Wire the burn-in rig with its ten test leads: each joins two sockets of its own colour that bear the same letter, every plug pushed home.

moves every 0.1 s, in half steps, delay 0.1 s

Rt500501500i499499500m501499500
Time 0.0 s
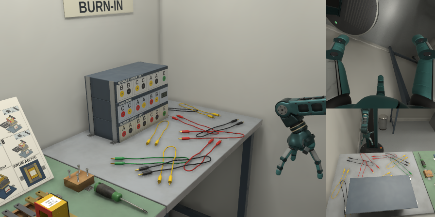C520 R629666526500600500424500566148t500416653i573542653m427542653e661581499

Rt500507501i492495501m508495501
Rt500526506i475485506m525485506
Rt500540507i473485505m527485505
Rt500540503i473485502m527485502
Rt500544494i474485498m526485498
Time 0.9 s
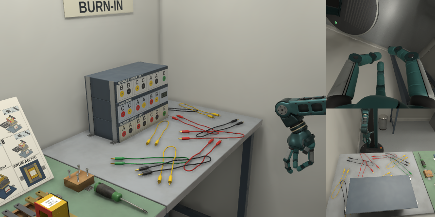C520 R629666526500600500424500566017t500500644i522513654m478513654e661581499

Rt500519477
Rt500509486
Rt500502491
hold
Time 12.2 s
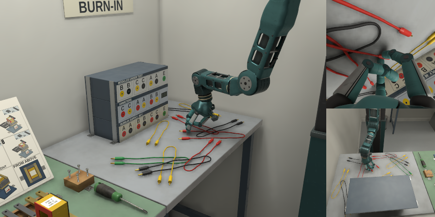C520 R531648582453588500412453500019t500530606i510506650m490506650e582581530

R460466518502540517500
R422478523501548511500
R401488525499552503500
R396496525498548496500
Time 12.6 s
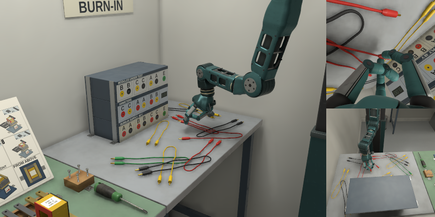C520 R525640585446583516420444523019t500529606i510506650m490506650e583581529

R403500524496542491500
R420504524492528488500
R443508524492514488500
R464514518
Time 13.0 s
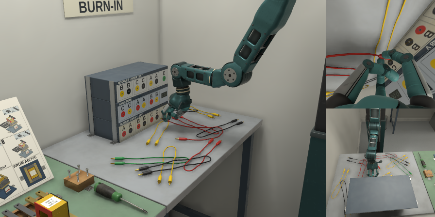C520 R504641591458586528428450547019t500530606i510506650m490506650e565573540

R479516513
R490510507
R496502502500500500500
hold
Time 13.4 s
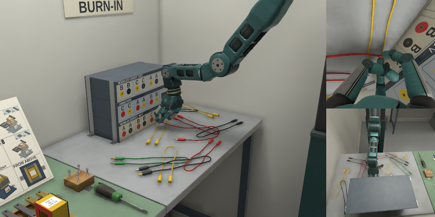C520 R499643594461588527427453550019t500529606i510506650m490506650e557567546

R502500499
R500500500
R495500503496500497500
R489500505496500496500
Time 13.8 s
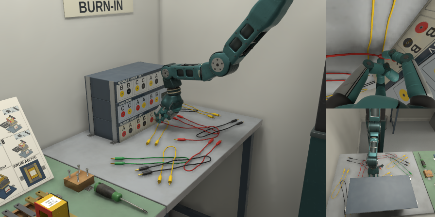C520 R499644594461588527427453550019t500529606i510506650m490506650e557567546

R490500507
R494500505
R495500503
hold
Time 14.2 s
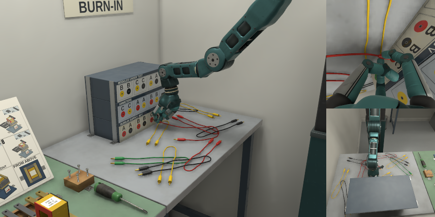C520 R497644595463589525427455551019t500530606i510506650m490506650e553563549

R496498502
hold
R499500503
R499500503
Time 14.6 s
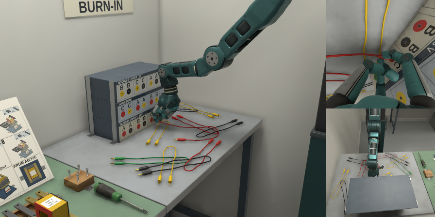C520 R496644596463589525427455551019t500529606i510506650m489506650e552562550

R498500501
hold
hold
R496500504
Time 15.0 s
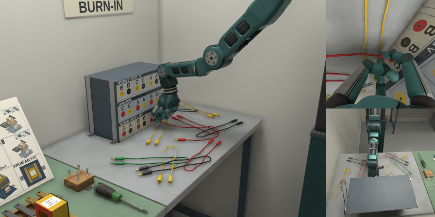C520 R496644596463589525426455551019t500530606i510506650m489506650e552562550

R490500507
R488498508
R488498508
R490498507
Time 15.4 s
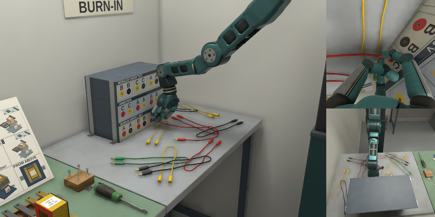C520 R495644597463589525426455551019t500529606i510506650m490506650e550559552

hold
hold
hold
hold
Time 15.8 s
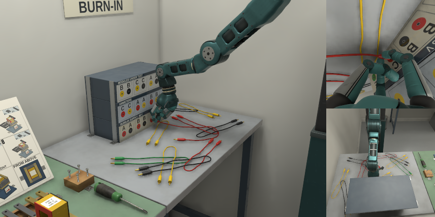C520 R494644597463590525426455551019t500529606i510506650m490506650e549558552

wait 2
Ri509505499m491505499
Ri511506498m489506498
Ri511506498m489506498
Ri508505501m492504501
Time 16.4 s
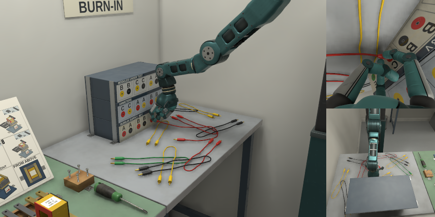C520 R494643597463589526427455551026t500529606i515509648m485509648e548558553

Ri501500504m500500504
Rt500500499i497498504m503498504
Ri496497503m504498503
Rt500500501
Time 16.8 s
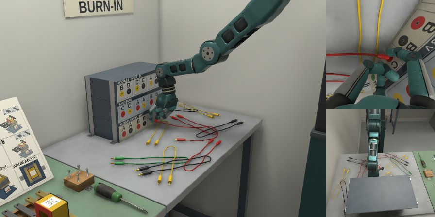C520 R494643597463589525427455551034t500529606i521512651m480512651e548558553

Rt500500501m502499501
hold
hold
R505504497507500510500
R513508494515500521500
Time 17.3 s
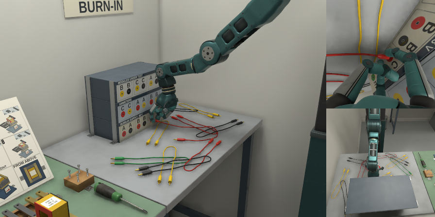C520 R494643597463589525427455551030t500530606i518510652m483510653e548558553

R517508489517500525500
R515504490516500523500
R509504496510500515500
hold
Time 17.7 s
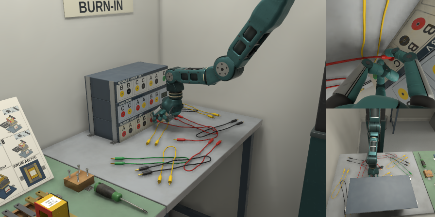C520 R496645596449579535435438545030t500530606i518510652m483510653e562571542

hold
hold
Ri491495500m508495500
Ri479488487m522487486
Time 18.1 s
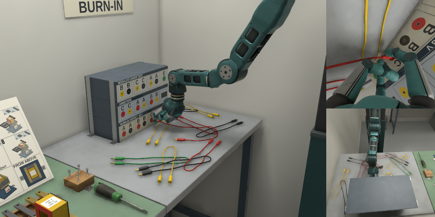C520 R496645596447577536437436544030t500529607i518510652m483510653e564572541

Ri478487486m522487486
Ri479488484m521488484
R500500500i479488484m521488484
hold
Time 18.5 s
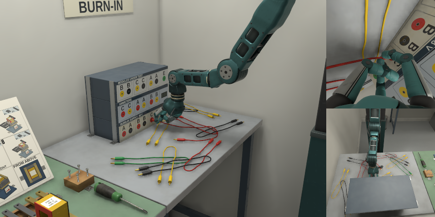C520 R496645596447577536437436544018t500530607i510506650m491505650e564572541

hold
Rt500500499
hold
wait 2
R491496509
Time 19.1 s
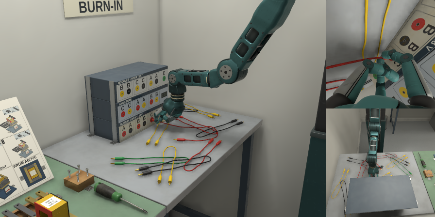C520 R496645596447577536437436544017t500529605i510506650m491505649e564572541

R479494517
R472492521
R469490522t500500501
R468490525
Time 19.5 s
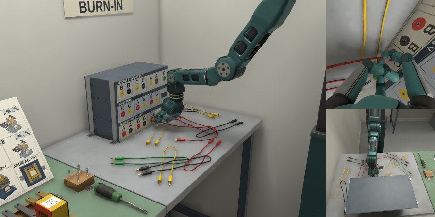C520 R495645597448578535436437544017t500529606i510506649m492505649e561570543

R471490523
Rt500500499
hold
Rt500500501
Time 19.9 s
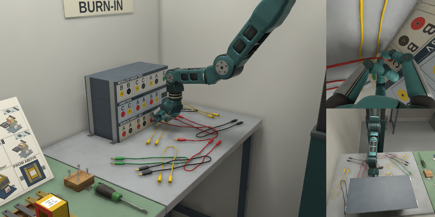C520 R495645597449579535435438545017t500529606i510506649m492505649e559569544

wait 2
R481492516
R489494510
R496496506
R499498503
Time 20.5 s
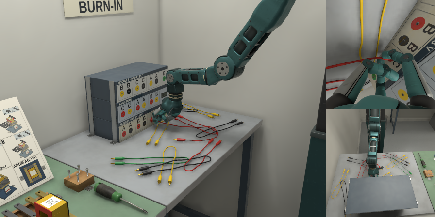C520 R495645597448578535436437544017t500530607i510506649m492505649e561570543

R501498502
hold
R499498503
hold
Ri496498496m504498496
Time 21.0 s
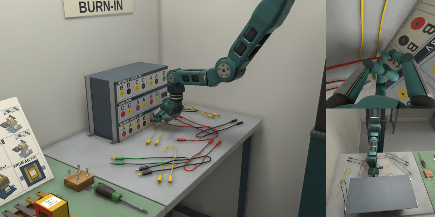C520 R495645597447577536437436544017t500530607i510506649m492505649e562571542

Ri511506498m489506498
hold
Ri511506498m489506498
Ri505503502m494504502
Rt500500499i499499504m499501504
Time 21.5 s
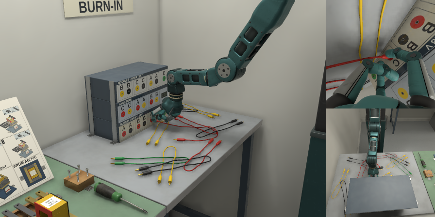C520 R495645597447577536437436544032t500530607i520511647m482510646e562571542

Ri495497504m503498504
Rt500500499i496498503m503498504
hold
Ri499499501
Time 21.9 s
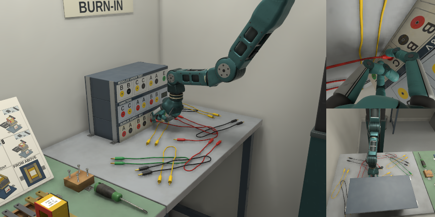C520 R495645597447577536437436544031t500530606i518511651m482510651e562571542

hold
Rt500500501
hold
R502498499
R512482492
R523466484
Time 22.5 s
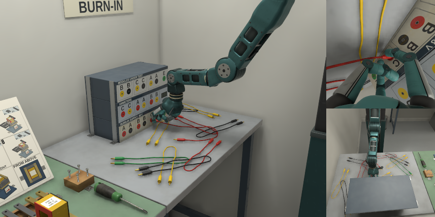C520 R495645597447577536437436544030t500530607i517510652m483510653e562571542

R533458472500494500500
R538460461498486496500
R544478449497478495500
R547500441496472493500
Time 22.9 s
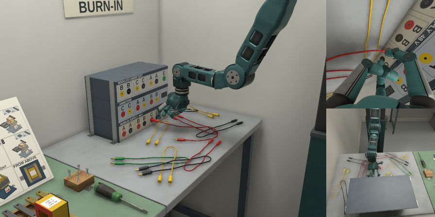C520 R502636591446578533434437541030t500530607i517510652m483510653e570577535

R544510440496474493500
R536508451499482494500
R521504471500490496500
R506502490
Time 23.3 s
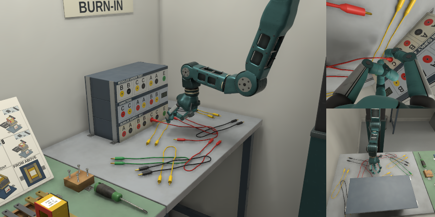C520 R511637578446581522425441530030t500530607i517510652m483510653e579581527

hold
hold
hold
hold
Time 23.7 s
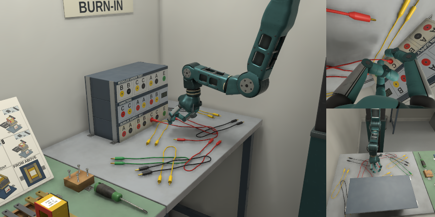C520 R512637577446582521424442528030t500530607i517510652m483510653e579581527

R502500499
R503500496 B502500500
R506500495 B504500500
R510500493 B506500500
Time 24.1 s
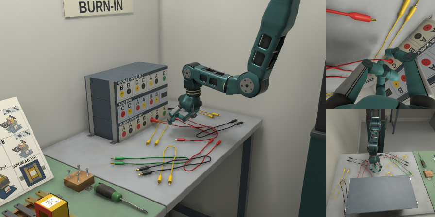C520 R512637577446582521424442528030t500530607i517510652m483510653e579581527

R513500491 B508500499
R517502489 B511500499
R519502488 B512500499
R521500487 B513500499
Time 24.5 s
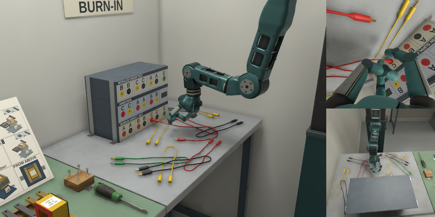C520 R512637577446581521424442528030t500529607i517510652m483510653e579582526

R523500484 B514500499
R524500481 B515500500
R524500481 B515500500
R525500483 B516500500
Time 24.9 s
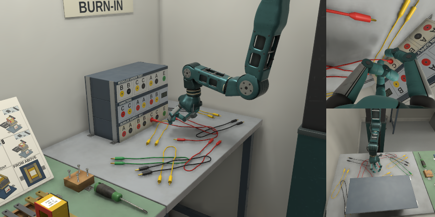C520 R512637577446581521424442528030t500530607i517510652m483510653e579583526

R525500483 B516500499
R524502481 B515500499
R523500484 B514500500
R521498485 B513500500
